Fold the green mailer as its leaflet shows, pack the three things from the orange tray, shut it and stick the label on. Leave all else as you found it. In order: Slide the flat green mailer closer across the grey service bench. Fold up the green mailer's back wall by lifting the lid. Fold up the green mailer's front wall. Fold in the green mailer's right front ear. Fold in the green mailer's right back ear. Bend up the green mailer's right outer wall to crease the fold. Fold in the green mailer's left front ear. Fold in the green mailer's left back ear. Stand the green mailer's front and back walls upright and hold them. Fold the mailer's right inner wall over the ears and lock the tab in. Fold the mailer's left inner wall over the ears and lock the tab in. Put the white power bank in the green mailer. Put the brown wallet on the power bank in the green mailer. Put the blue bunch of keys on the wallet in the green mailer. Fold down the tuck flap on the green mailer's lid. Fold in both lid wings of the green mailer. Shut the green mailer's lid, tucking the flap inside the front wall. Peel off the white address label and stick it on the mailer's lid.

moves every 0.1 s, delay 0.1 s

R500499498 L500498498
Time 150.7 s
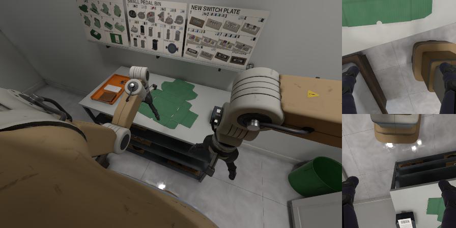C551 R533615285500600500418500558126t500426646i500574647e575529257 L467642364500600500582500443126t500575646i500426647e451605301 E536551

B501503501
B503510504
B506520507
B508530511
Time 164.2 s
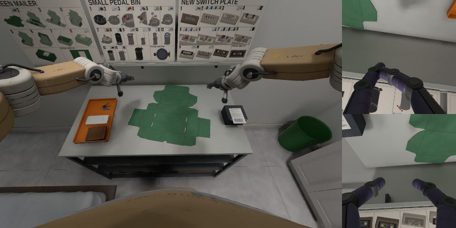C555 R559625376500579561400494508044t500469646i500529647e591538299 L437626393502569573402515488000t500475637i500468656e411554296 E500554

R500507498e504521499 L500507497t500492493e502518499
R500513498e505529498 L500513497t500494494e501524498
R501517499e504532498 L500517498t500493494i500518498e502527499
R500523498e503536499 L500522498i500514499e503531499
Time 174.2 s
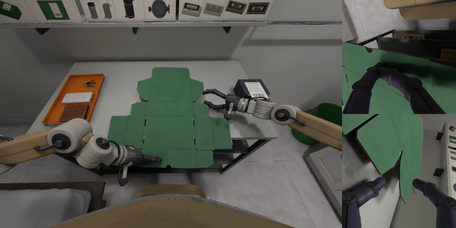C555 R542621355418528551472404508043t500470646i500530647e617577271 L480639287553584516415552506000t500474636i500467656e389582269 E500554

R477499512t500503499i500496499 Lt500492494i500514499
R478499512501500500500t500512497i500483495 Lt500491492
R478500511501500500500t500499501i500501501 Lt500493494i500517498
R477499512t500504500i500493499 Li500514498
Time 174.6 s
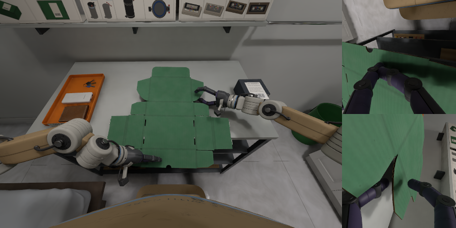C555 R531621361418528550472404507027t500477644i500520645e610579276 L480639287553584516415552506000t500474637i500467656e389582269 E500554

R480499510t500495502i500508503 L500497499t500491492i500515498
R490499504501501500500 L500492498t500493494i500514498
R497498500 L500488497
L500486497t500495496
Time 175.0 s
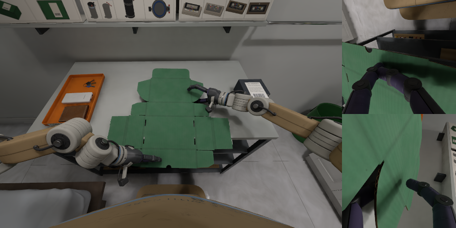C555 R524622365418527551472404506028t500477645i500521646e603580280 L481638286553583516415553506000t500473636i500467656e390582269 E500554

L501486500501499500500
L503488508504499501500t500494495i500514499
L505490516508498502500t500493494
L509491526513496503500t500495495
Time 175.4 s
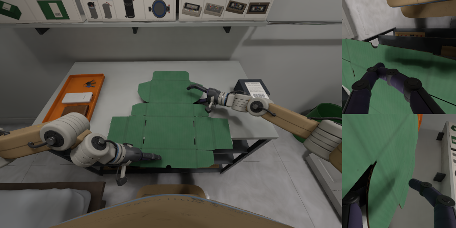C555 R524622365419527551472404506032t500475646i500524646e603580280 L481633287552583518415552507000t500474637i500467656e391579273 E500554

L511492532516495504500i500514500
L512492535517495504500e521502513
Re499496504 L511493535518495504500e519504509
L511493535518495504500i500514499e515507503
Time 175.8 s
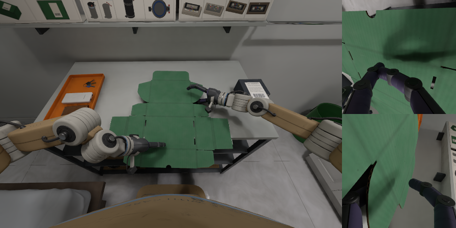C555 R524622365419527551472404506032t500475646i500524646e603580280 L484630299547581535412547511000t500474637i500467656e398580278 E500554

R500498499t500501501 L511496530515495503500e509509498
L508503521511496502500t500494495i500516498e501507494
L503509512507497502500t500492493i500514498
L500512505504499501500t500493495
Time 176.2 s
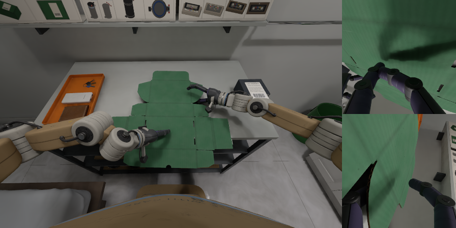C555 R524622365419527551472404506032t500475646i500524646e603579280 L489628313540573555409539514000t500475637i500467657e402583278 E500554

L499513501t500493494
Rt500501499 L498515499i500515499
R499495497503499500500t500502499 L499515499i500518499
R500487493509497499500t500503499 L499513499t500495495i500521498
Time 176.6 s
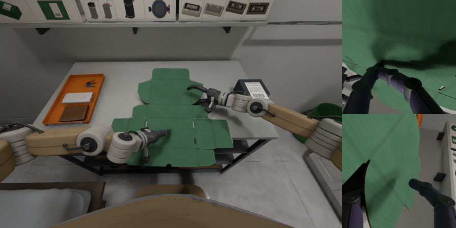C555 R524622365419527551472404506033t500474647i500524646e604579281 L489633316539570560409539514000t500473636i500466656e400582278 E500554

R500480489514495499500t500504499i500499500 Li500525497
R501478487517494498500t500505499 Li500528496
R501478485517494498500 Lt500495496i500530496
R501478484517493498500 Lt500495496i500532495
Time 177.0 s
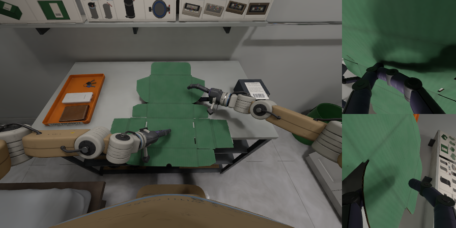C555 R524616361416520550470405487032t500475647i500523646e608578279 L489633316541569560410541515000t500473636i500466656e399581277 E500554

R500480483516492497500t500505498 Li500534494
R500482482515492495500 Lt500493494i500537492
R500483480514491493500 Lt500491492i500537492
R500484479513491491500 Lt500493495
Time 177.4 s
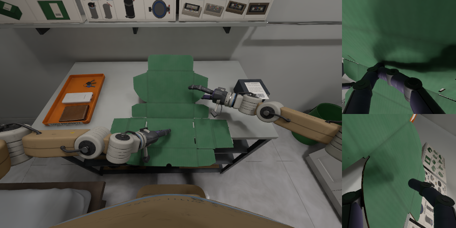C555 R524608354412513545468413462029t500477646i500523646e613576276 L489633316542569560410542515000t500474637i500467656e399581278 E500554

R500485479512491490500 Li500535493
R499487479512491488500t500502500 Li500534493
R499489479512491487500 Lt500491492i500533494
R499491478512490487500 Lt500494494
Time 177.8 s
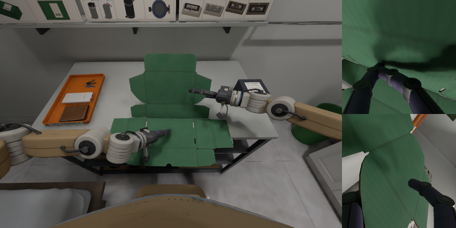C555 R524603347409517538464425445029t500478645i500523646e619569275 L489633316542569560410542515000t500474637i500467656e398581278 E500554

R499492478512490488500
R499494477512491488500 Lt500494494
R498496476512491487500t500502500 Li500533495
R498498476512492487500
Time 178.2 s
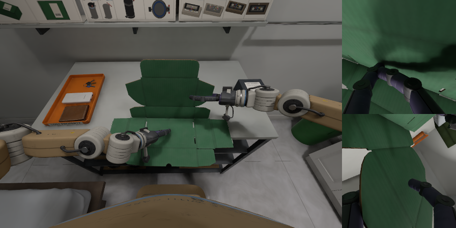C555 R523600336408528529460445426029t500477646i500523646e623563274 L489633316542569560410542515000t500474637i500467656e398581278 E500554

R499500475513494488500 Li500536493
R499502474513496489500 Li500533494
R499503474514497489500 Li500535493
R499505475514497489500t500501499 Li500533494
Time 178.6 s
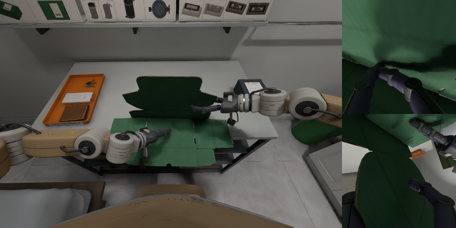C555 R523600326412538528459468415029t500477646i500523646e627558272 L489633316542569560410542515000t500474637i500467657e398581278 E500554

R499508475513496489500 Lt500493494i500535493
R499509475513496489500e504496496 Li500533493
R500509478511497490500e503499496 Li500535492
R500508483509498492500e502501497 Lt500494495
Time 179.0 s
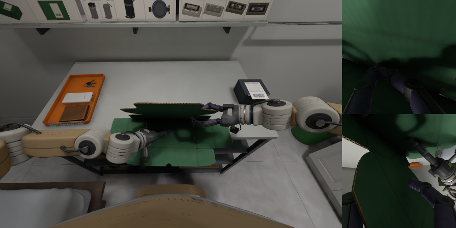C555 R523604316417546532460492409030t500476646i500523646e629558269 L489633316542569560410542515000t500474637i500467657e398581278 E500554

R500505490e501502498 Lt500493494i500532494
R500498500499500501500t500502500
R500493510494501505500
R500489519489502509500
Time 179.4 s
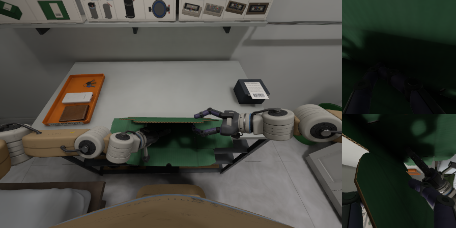C555 R523606313419549534462501408030t500476646i500523646e630558268 L489633317542569560410542515000t500474637i500467656e399581278 E500554

R501488524486503511500 Li500532495
R501489526485504512500 Lt500493493
R501491527485504512500 Li500533495
R501493526485504512500 Li500536494
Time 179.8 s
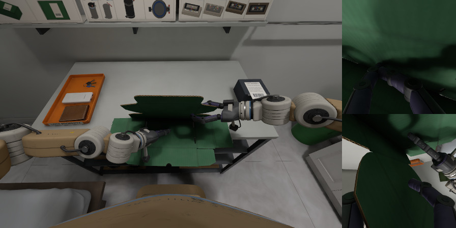C555 R523602322414542529459478411029t500478646i500523646e628557271 L489633316542569560410541515000t500474637i500467657e398581278 E500554

R501495526486504512500t500499500 Li500535493
R501498525487506512500 Lt500493494i500533494
R501500523487508512500 Lt500492493i500534493
R501501522488509512500 Lt500494495i500532494
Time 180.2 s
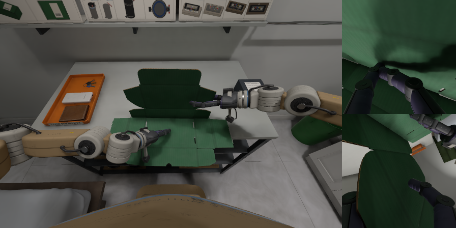C555 R523600333409533526460453421029t500477646i500523646e624560275 L489633316542569559410542515000t500475637i500468657e398581278 E500554

R501503521488509512500 L500512499498500505500t500493494i500534493
R501504519489509512500 L500511501492502505500t500492494i500532493e514505503
R500505518490508511500 L499511503487503506500t500494495i500534492
R502507519490509511500 L498510503483503506500t500493494i500534493
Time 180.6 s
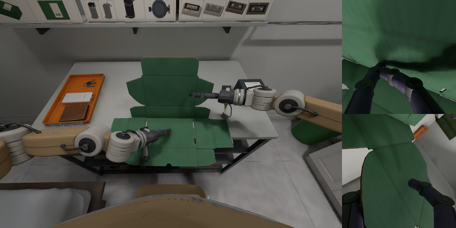C555 R524601342408523532461434436030t500477646i500523646e621566276 L490633317543570557411542515000t500475638i500469657e399582278 E500554

R506508517490509511500 L497510503482503506500t500492493i500531494
R515508512491507509500 L497509503482503507500t500494494
R524507507494505505500 L497509503482502507500i500536493
R533507502496503503500 L498508503482502506500i500533494e521483519
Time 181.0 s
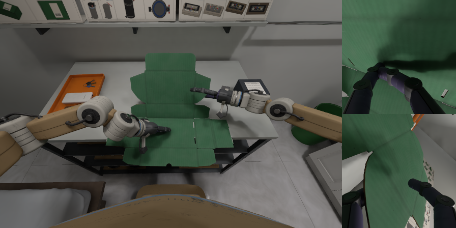C555 R526604349409514540466420451030t500477646i500523646e618572275 L489633317545582536411544511000t500474637i500467656e404578283 E500554

R538505500498502502500 L498508503482502506500t500494495e520483517
R541505497499501501500 L497508503483503505500i500536493e521481517
R541504495 L497507503484502505500i500533494e522480517
R527502496 L497507502490501505500
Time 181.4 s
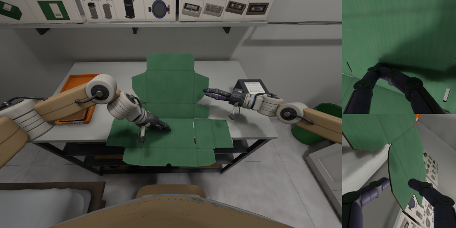C555 R541607350410513542467417455030t500477646i500523646e622571270 L489633318544589512410544505000t500475637i500467656e410571290 E500554

L497507500t500493494i500536492
L497507499499499503500t500492494i500532493
Lt500494496i500533493
Lt500493495i500532493
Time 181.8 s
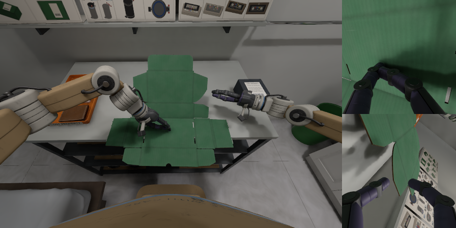C555 R548608349410513542467417455030t500477646i500523646e624570268 L489632319543590503410543503000t500475637i500468656e412567292 E500554

Lt500493494i500532494
Lt500494494
R499499500 Lt500494494
hold
R498499500 Lt500493494i500532495
Lt500493493
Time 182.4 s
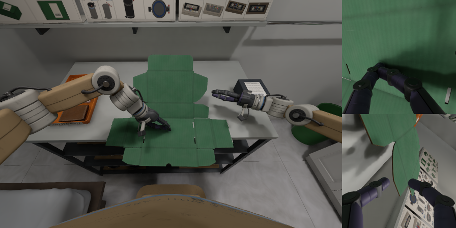C555 R548608349410513542467417455030t500477646i500523646e624570268 L489632319543590503410543503000t500474637i500467656e412567292 E500554

Lt500493494
L497507499i500536493
Rt500503501i500500501 Lt500493494i500533494
Rt500516502i500494502 Lt500491491
Rt500537498i500494508 Lt500493493i500535493
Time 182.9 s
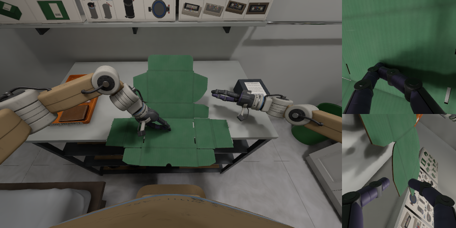C555 R548608349410513542467417455029t500477646i500523647e624570268 L489632319543590503410543503000t500475637i500467657e412567292 E500554

Rt500553488i500488508 Lt500493494i500533494
Rt500547483 Lt500493495i500533493
Lt500492494i500535492
Lt500494496i500533493
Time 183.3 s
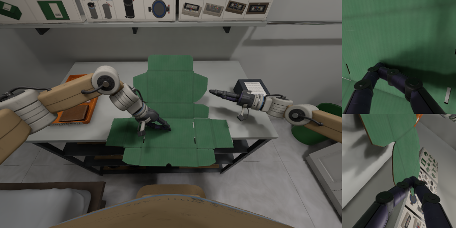C555 R548608349410513542467417455000t500518646i500527657e624570268 L489632319543590503410543503000t500475637i500467657e412567292 E500554

Rt500516487i500481499 Lt500494495
Rt500514489i500482499 Lt500493493i500533494
R496502488497502499500t500513488i500483499 Lt500495495
R491509468492504498500t500517485i500482499 Lt500495494
